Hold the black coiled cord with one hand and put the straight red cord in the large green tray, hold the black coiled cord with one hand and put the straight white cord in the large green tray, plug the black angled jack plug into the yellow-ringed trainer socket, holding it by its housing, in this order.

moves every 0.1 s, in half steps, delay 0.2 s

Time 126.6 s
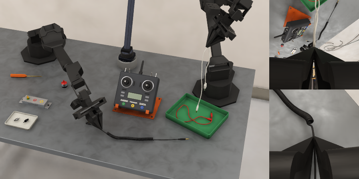C540 R459803546538582458427498431001 L563718575439578485523499403000

hold
hold
hold
hold
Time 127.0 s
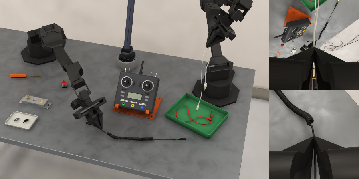C540 R459803546538582458427498431001 L563718575439578485523499403000

hold
hold
hold
hold
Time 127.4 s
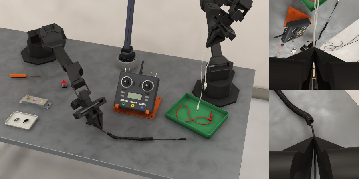C540 R459803546538582458427498431001 L563718575439578485523499403000

hold
hold
hold
hold
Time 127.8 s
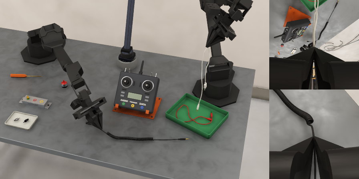C540 R459803546538582458427498431001 L563718575439578485523499403000

hold
hold
hold
hold
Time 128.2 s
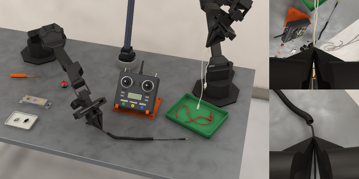C540 R459803546538582458427498431001 L563718575439578485523499403000

hold
hold
hold
hold
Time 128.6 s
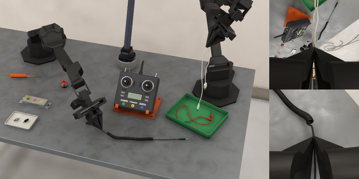C540 R459803546538582458427498431001 L563718575439578485523499403000

hold
hold
hold
hold
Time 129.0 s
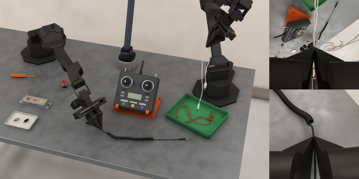C540 R459803546538582458427498431001 L563718575439578485523499403000

hold
L504520499
L509544498499502498500
L516564494
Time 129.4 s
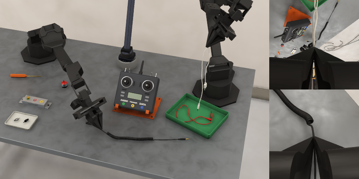C540 R459803546538582458427498431001 L563718575439578485523499403000

L522574490502502494500
L536580477500508492500
L545586461502514486500
L540592449503516484500
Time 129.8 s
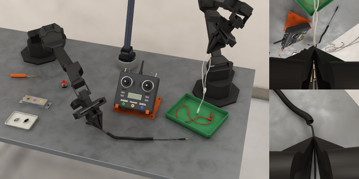C540 R459803546538582458427498431001 L566728574441579486521499402000

L520596445503516484500
L489596447503518484500
L459596448502518486500
L441594453500518485500
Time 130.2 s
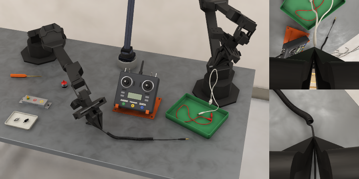C540 R459803546538582458427498431001 L572743567446584492512499401000

L431594459500516485500
L430592475500514485500
L429590494498514487500
L430590517498514487500
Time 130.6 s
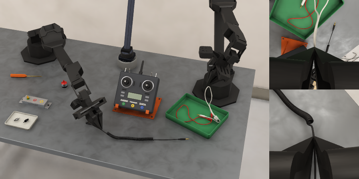C540 R459803546538582458427498431001 L563759559453588498503500400000

L434590535498514487500
L440588549498514487500
L451586554498514487500
L469582562497514489500
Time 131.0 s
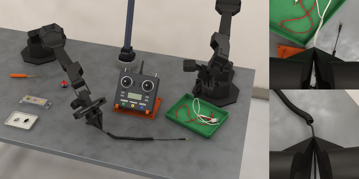C540 R459803546538582458427498431001 L552773562460592502495499400000

L491580566497512489500
L509576569496512491500
L519574570494510492500
L523574571494510492500
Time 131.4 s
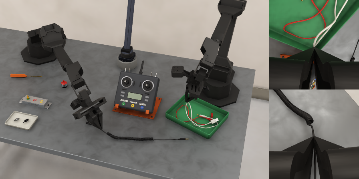C540 R459803546538582458427498431001 L547787572467594504487500401000

L523574569496510493500
L522570561500510494500
L519564547502506494522
L512544531501504496500
